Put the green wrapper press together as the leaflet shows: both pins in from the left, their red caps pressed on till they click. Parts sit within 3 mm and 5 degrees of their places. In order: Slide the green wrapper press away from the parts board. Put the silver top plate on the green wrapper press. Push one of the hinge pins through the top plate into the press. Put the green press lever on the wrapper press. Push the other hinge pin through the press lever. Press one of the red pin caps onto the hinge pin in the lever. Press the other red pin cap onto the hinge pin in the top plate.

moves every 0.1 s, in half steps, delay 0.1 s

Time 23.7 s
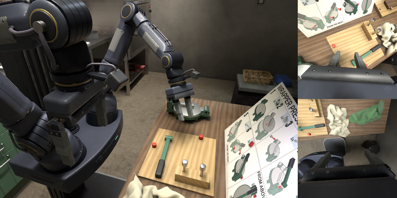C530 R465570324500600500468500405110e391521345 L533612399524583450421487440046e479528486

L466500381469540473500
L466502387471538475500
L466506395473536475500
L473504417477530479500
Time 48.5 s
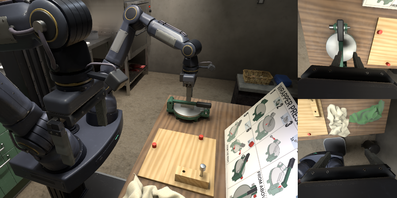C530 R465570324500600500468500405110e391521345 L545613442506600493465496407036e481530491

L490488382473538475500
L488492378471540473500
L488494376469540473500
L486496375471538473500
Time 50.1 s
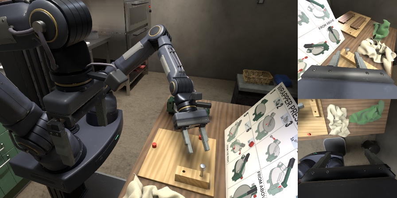C530 R465570324500600500468500405110e390521345 L536613358516557420402500480046e509550476

hold
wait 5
L500504496
L502508488
L503516476
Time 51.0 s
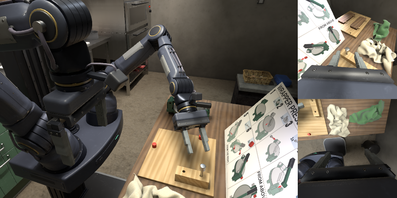C530 R465570324500600500468500405110e390521345 L537614358516557420402500480046e509550476

L505522468
L505524464
L505522468
L503516478
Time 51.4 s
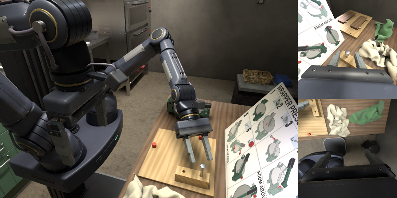C530 R465570324500600500468500405110e390521345 L538618352516557420402500480046e512553469

L500510486
L500504494
hold
hold
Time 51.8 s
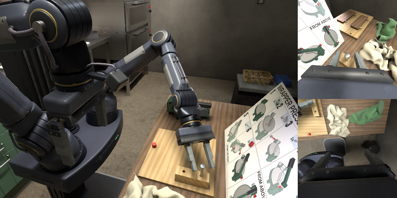C530 R465570324500600500468500405110e390521345 L539621348516557420402500480046e513554464

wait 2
L498498502500500500460
L498498502500500500460
L498498502498500500460
hold
L498498500500500500463
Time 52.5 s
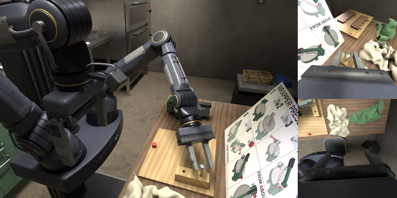C530 R465570324500600500468500405110e390521345 L539621348516557419402500480030e513554464

hold
hold
hold
L498492502
L498482502
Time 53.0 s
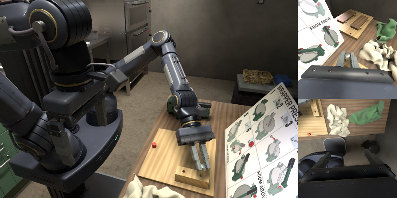C530 R465570324500600500468500405110e390521345 L539621348516557420402500480017e513554464

L500462502
L500440502
L500422508500498502500
L497416516500494506500
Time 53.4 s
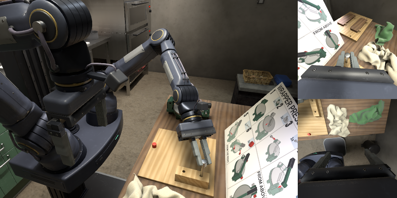C530 R465570324500600500468500405110e390521345 L539614348516557420402500480017e512552466

L499422534500486514500
L498434556501476524500
L497448578501468532500
L497464594501464538500
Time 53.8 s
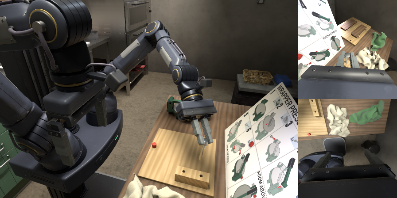C530 R465570324500600500468500405110e390521345 L539598355519559422405490470017e505544473

L496476606501462542500e444468568
L496482612502460544500e440472568
L496488614502458544500e434472562
L496492610503460542500
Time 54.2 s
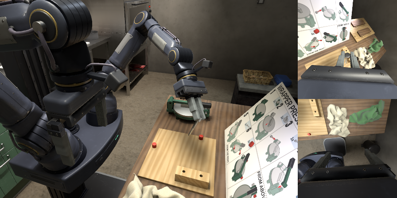C530 R465570324500600500468500405110e391521345 L538592376521566428424465446017e492536487

L494494610501460542500
L494496612501460542500
L494500614503460542500
L494502612503460542500
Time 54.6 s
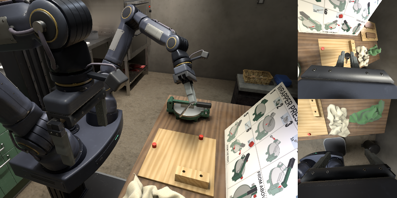C530 R465570324500600500468500405110e391521345 L537590399521572434457447427017e476530496

L494506614502458544500
L492508614502458544500
L492510614503460542500
L492512610501460542500
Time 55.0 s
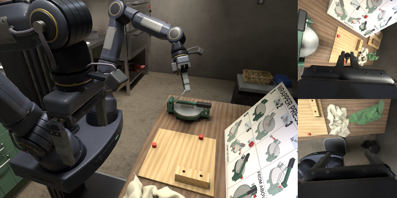C530 R465570324500600500468500405110e391521345 L536591422516579441498440420017e463525497

L494518612501458542500
L494522612502458544500
L492526612502460544500
L492530608503460542500
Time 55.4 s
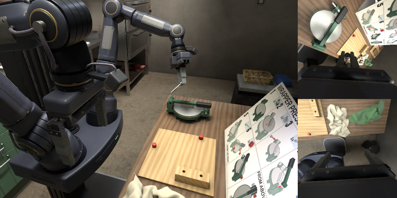C530 R465570324500600500468500405110e391521345 L535595445508583445538446425017e457523496

L492538606503460542500
L492546600503460542500e527522535
L493556590503460542500
L491568582503460542500
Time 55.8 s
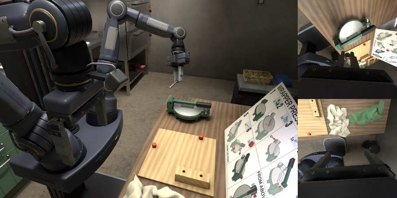C530 R465570324500600500468500405110e391521345 L533602467498585447572465441017e461526500

L492574564503462540500
L492578548501464538500
L495566530501470530500
L497548516501480520500
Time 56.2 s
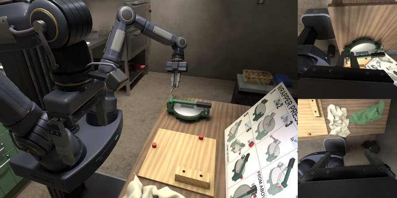C530 R465570324500600500468500405110e391521345 L532618481488583445593490464017e470534509

L498526506502488510500
hold
hold
hold
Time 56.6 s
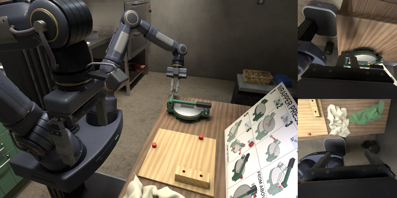C530 R465570324500600500468500405110e391521345 L532625483485582444597500474017e473537511

L498498500
hold
hold
hold
hold
L498498498
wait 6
L496498498
L496498496
L496498492
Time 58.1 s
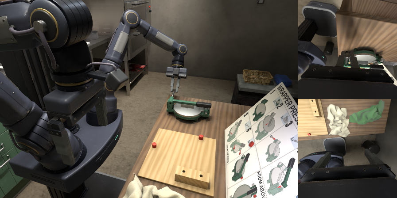C530 R465570324500600500468500405110e391521345 L532625483485582444597500474017e473537511

L496498488
L495498482502502500500
L493498476
L489498470
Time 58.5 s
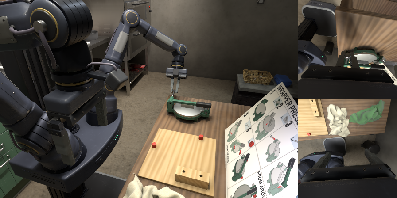C530 R465570324500600500468500405110e391521345 L531625480485582445597500474017e473536510

L487498466
L487498462
L487498460
L487498458
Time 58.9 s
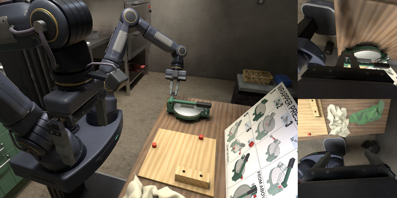C530 R465570324500600500468500405110e391521345 L529625473485582445596500474017e472535508

L487498462
L489498470
L493498480
L496498490
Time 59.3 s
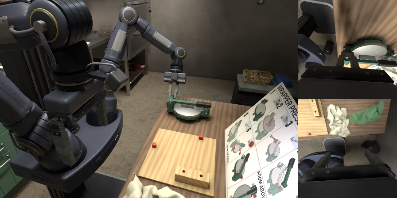C530 R465570324500600500468500405110e391521345 L527625465485582445596500474017e472533506

hold
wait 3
L496498498498500500510
hold
hold
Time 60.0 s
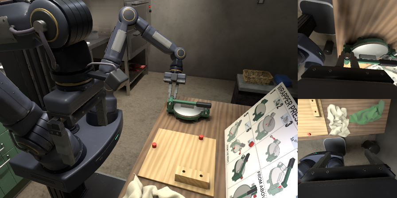C530 R465570324500600500468500405110e391521345 L527625464485582445596500474017e472533506

hold
hold
hold
R500498506500502498460 L500494504
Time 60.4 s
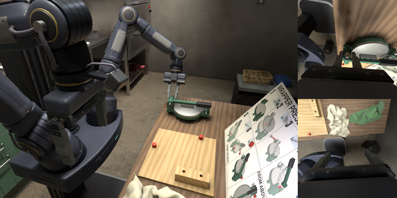C530 R465570324500600500468500405110e391521345 L527625464485582445596500474027e472533506

R505496516498504498460 L502486508
R515498537494508496460 L503474516
R526504559492514492500 L505462524
R531514575490518488500 L503460526e484494499
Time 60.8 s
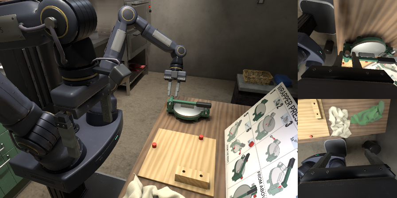C530 R468570329502600497464498407104e390521345 L528621466485582445596500474027e471532506

R537526585489520486460 L503466522
R539538585489522486463 L502480512
R539546585489522486500
R537550583489522484500
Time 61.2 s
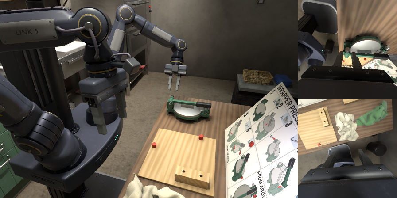C530 R476576347510599488450494414070e392522344 L529616470485582445596500474027e468531505

R537554583489522484500
R535558579491522486500 L498498500
R535560577491522486500
R533562573489524486500
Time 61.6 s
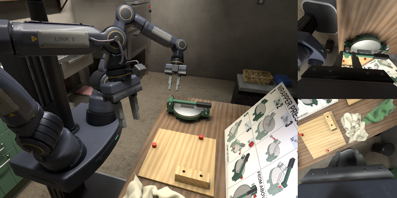C530 R484588364518596477436493423046e404521341 L529616470485582445596500474027e468531505

R533566575489524484500
R531568571489522484500
R530570569489522486500
R528574567489524486500
